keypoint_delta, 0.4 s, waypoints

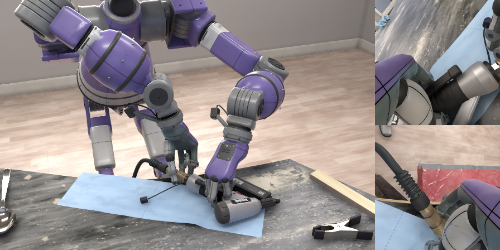R -29 609 821, 3 80 -60, 48 51 71, 27, tips 15 25 124, 23 66 124, 6 69 125, -10 41 66. L 66 616 751, 7 100 -5, 56 0 83, 19, tips 14 -28 124, 22 -62 126, 10 -64 126, -10 -43 56. Camera 633, -1 49 87, 100 2 0

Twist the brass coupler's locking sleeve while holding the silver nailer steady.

R476493491513525524536511543t500498500i502515502m500502500r500500500 L501500499493499486511499513t505460482i498524490m496522489r500501500
